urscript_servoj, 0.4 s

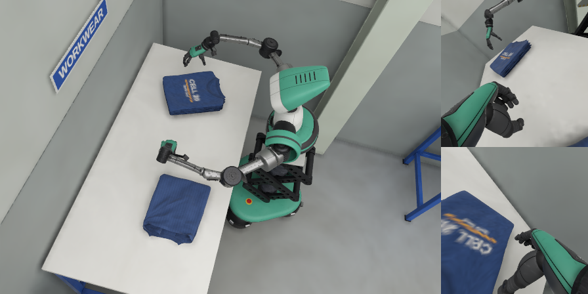R joints 102 59 -82 79 91 -62 -4, 644 -323 965, 0 0 -100, 92 39 0, 96, tips 15 -12 123, 21 106 124, 4 106 126, -13 107 122, -28 101 104. L joints 90 49 -64 56 115 -93 -76, 593 310 947, 0 -8 -100, -9 99 -8, 30, tips 15 -24 124, 21 -69 125, 4 -70 125, -13 -69 122, -27 -71 110. Torso joints 191. Base. Camera 325 1242 2623, 2 -53 -85, -97 -23 12
servoj([1.7755, 1.0361, -1.4265, 1.3794, 1.5894, -1.0800, -0.0652]) # right
rq_move(0) # right
set_thumb([0.015, -0.012, 0.123]) # right
set_index([0.021, 0.106, 0.124]) # right
set_middle([0.004, 0.106, 0.126]) # right
set_ring([-0.013, 0.107, 0.122]) # right
set_little([-0.028, 0.101, 0.104]) # right
servoj([1.5788, 0.8599, -1.1174, 0.9797, 2.0106, -1.6171, -1.3260]) # left
rq_move(175) # left
set_thumb([0.015, -0.024, 0.124]) # left
set_index([0.021, -0.069, 0.125]) # left
set_middle([0.004, -0.070, 0.125]) # left
set_ring([-0.013, -0.069, 0.122]) # left
set_little([-0.027, -0.071, 0.110]) # left
set_torso([0.191])
set_base([0.000, 0.000, 0.0000])

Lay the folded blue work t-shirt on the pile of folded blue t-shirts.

servoj([1.7782, 1.0339, -1.4277, 1.3839, 1.5841, -1.0819, -0.0579]) # right
set_index([0.021, 0.105, 0.124]) # right
set_little([-0.028, 0.104, 0.102]) # right
servoj([1.5774, 0.8608, -1.1164, 0.9739, 2.0126, -1.6193, -1.3323]) # left
set_thumb([0.015, -0.023, 0.124]) # left
set_middle([0.004, -0.069, 0.125]) # left
set_ring([-0.013, -0.069, 0.121]) # left
set_little([-0.027, -0.072, 0.110]) # left
set_base([-0.002, -0.061, 0.0000])
